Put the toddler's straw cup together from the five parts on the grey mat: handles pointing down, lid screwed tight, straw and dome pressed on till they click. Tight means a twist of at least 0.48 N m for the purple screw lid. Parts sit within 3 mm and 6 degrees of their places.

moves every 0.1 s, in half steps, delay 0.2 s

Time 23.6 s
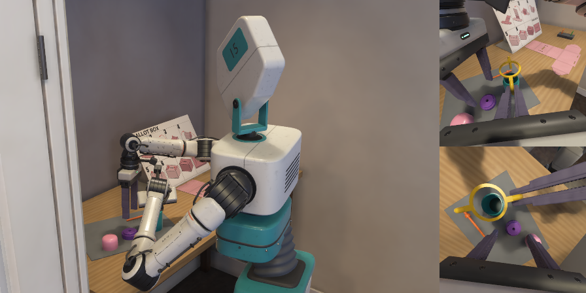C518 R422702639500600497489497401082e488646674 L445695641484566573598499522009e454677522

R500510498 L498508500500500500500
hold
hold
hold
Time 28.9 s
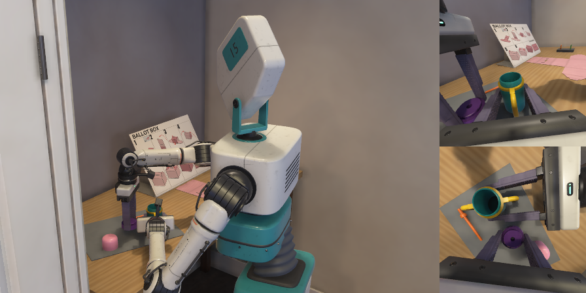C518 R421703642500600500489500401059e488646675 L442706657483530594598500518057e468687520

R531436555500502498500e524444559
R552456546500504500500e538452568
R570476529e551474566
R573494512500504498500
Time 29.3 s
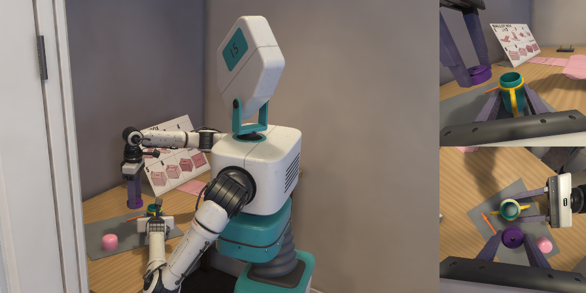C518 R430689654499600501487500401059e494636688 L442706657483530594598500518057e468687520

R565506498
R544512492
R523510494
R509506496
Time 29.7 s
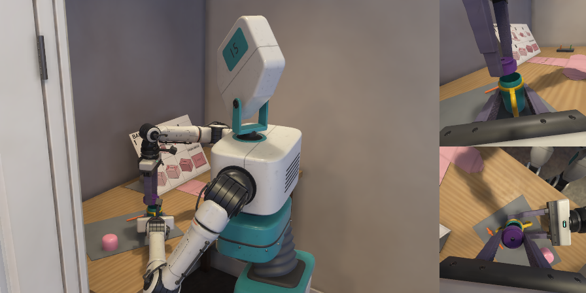C518 R442690654499600501486501401059e502636696 L442706657483530594598500518057e468687520

hold
hold
hold
hold
R498502500498500500500
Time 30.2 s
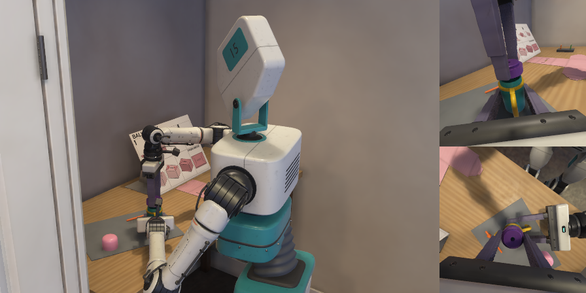C518 R443690653500600501486501401059e503637696 L442706657483530594598500518057e468687520

R498506500
R500510500498500502500
R500514500498500502500
R500514500496502501500
R498516500498508500500
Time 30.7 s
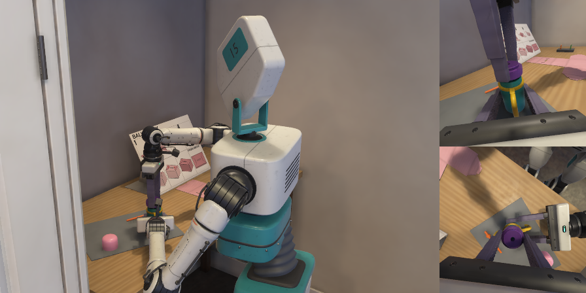C518 R443692653499600499486499401059e504638697 L442706657483530594598500518057e468687520

R498514500500524500500
R500510498500546500500
R500504498500572502500
R500506498498592502500
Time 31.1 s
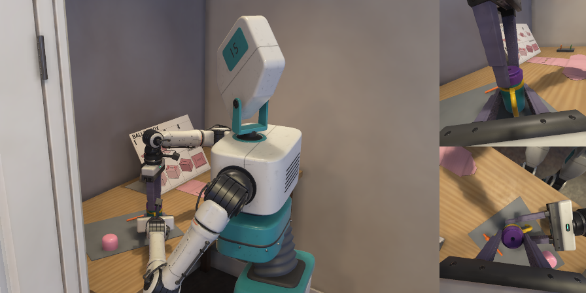C518 R443695654500600499472498404059e504639697 L442706657483530594598500518057e468687519

R498506498498604502500
R498506498500608502500
R500504500500610502500
R500504500500612502500
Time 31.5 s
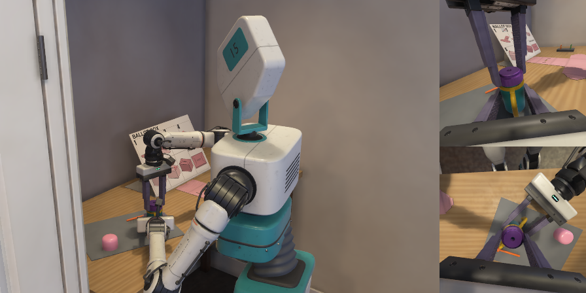C518 R443695653499600499417498445059e504641696 L442706657483530594598501518057e468687519

R500504500500612502500e502498502
R500504500502610502500
R500504500502610502500
R502504500502612500500e496492499
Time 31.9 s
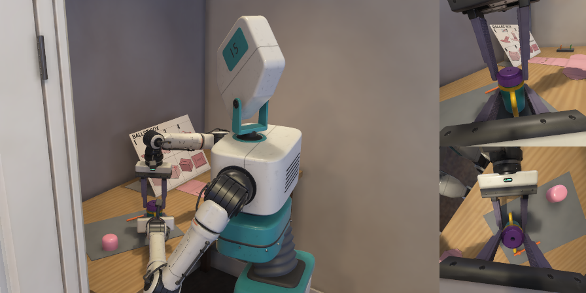C518 R442695653498600500406498535059e504642695 L442706657483529594598501518057e468687519

R502504502502612500500
R502504500502610500500e496498497
R502504500502610500500e496492499
R502502500502612500500
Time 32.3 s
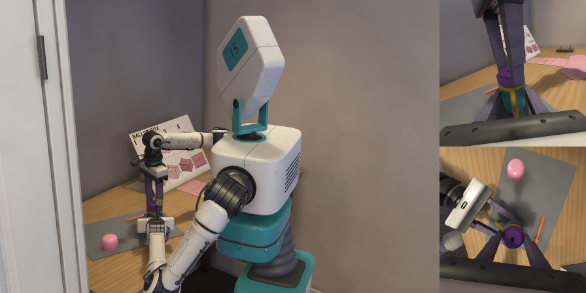C518 R442695653499600501454499589059e503641695 L442706657483529594598500517057e468687519

R502502500502612498500
R502502500502610498500e493490497
R502502498502610498500
R502502498502610498500
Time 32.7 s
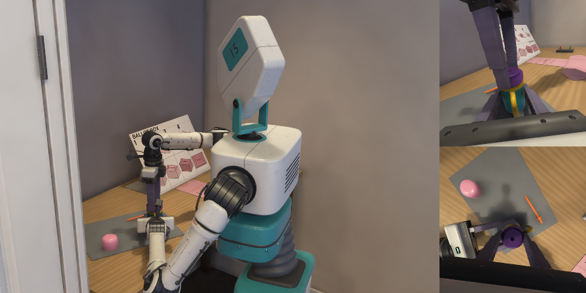C518 R442695653500600501536499593059e503640695 L442706657483529594598500518057e468687519

R502502498500610498500
R502502498500610498500e496494499
R502502498500602498500e497484504
R503502496499590496512
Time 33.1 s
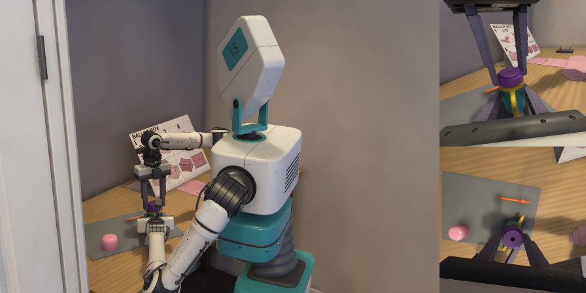C518 R442695654501600501593499536059e503641695 L442706657483530594598499518057e467687519

R501502496499566496500
R501502496498542498500
R501502496498522498500
hold
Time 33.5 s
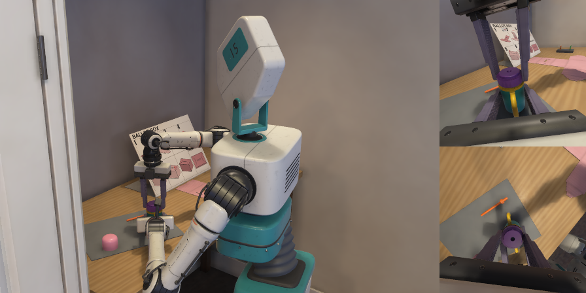C518 R442695653501600500597499478067e503640695 L442706657484530594598499518057e467687519

hold
hold
hold
R502498500500480500500
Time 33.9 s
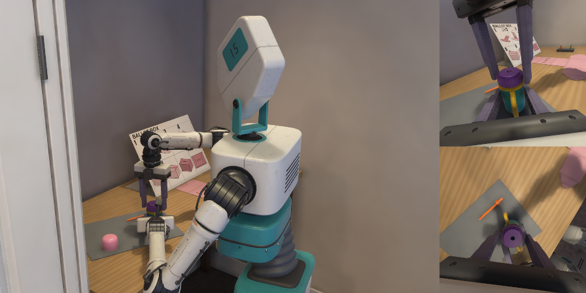C518 R442696653502600499596498472071e503640695 L442706657483530594598500518057e468687520

R502498502500458502500
R499498504500430502500
R500498502500406502500
R500498502500394502500
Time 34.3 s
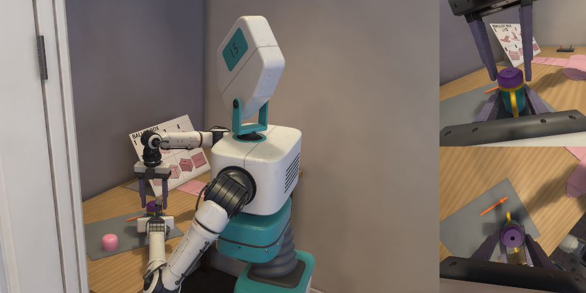C518 R442695654502600500600498502071e503639696 L442706657483530594598500518057e468687520

R502500502500390502500
R500500500500390502500
R500500500500390500500
R500500500500390500500
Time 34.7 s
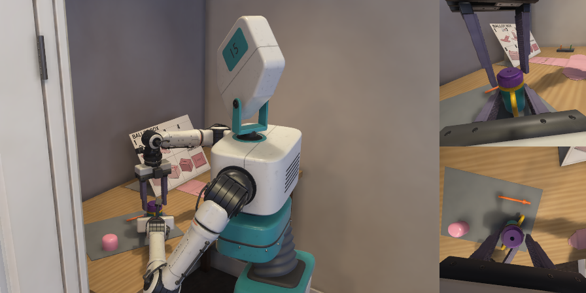C518 R443695654500600500566500575071e503637697 L442706657483530594598500518057e468687520

R500500500498390500500
R500500500498388500500
R500500500500388500500
R500500500500390500500
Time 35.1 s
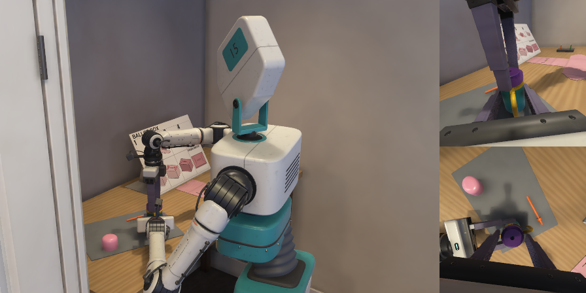C518 R443695654500600500488500599071e503635697 L442706657483530594598500518057e468687520

R500500500500390500500
R500500500500390500500
R500500500498390500500
R500500500498390500500
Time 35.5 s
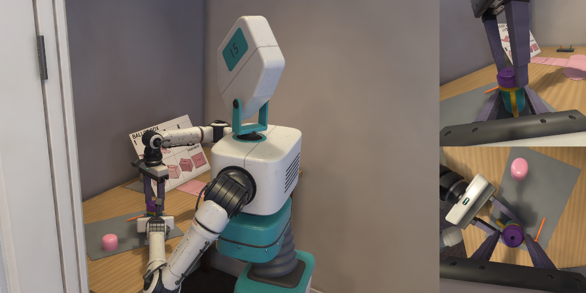C518 R443695654500600501418499557071e503634697 L442706657483530594598500518057e468687520

R500500502500390500500
R500500500500392500500
R500500500500398500500
R500500500500418500500
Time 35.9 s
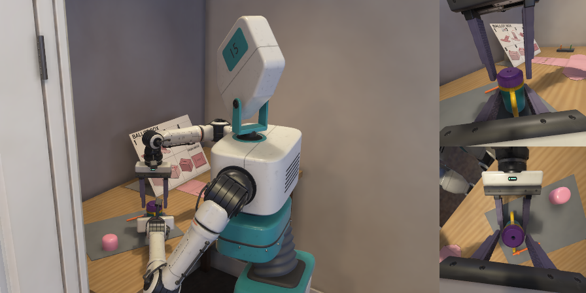C518 R443695654500600500402500478071e503632698 L442706657483530594598500518057e468687520

R500500500500444500460
R500500500500472500460
R500500500500492500460
R500500500500500500460
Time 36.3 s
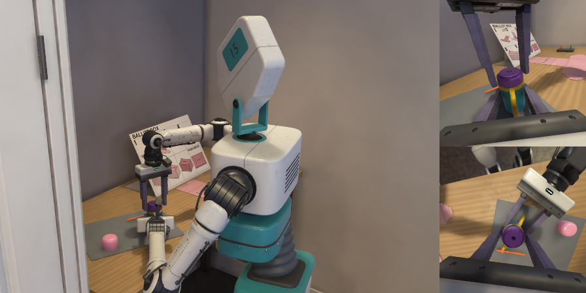C518 R442695654500600500422500438065e503632698 L442706657483530594598500518057e468687520

R500500500500502500490
R500500500500502500490
R500500500500504500490
R502500500500516500500
R502500500500536500500
